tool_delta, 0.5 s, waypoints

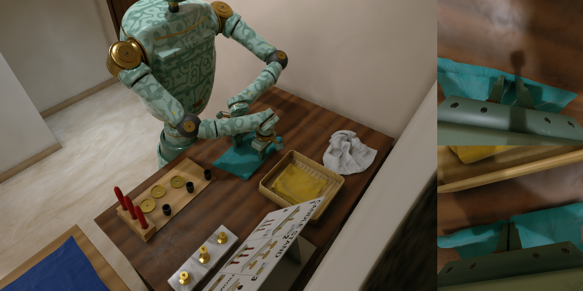R 164 883 784, 0 100 2, -65 1 -76, 2. L 65 879 863, 2 100 -1, 64 0 77, 26. Base. Camera 897, -2 72 69, 100 2 0

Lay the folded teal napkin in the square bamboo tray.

R500501504500499500501 L501500499500494500512 B500500500
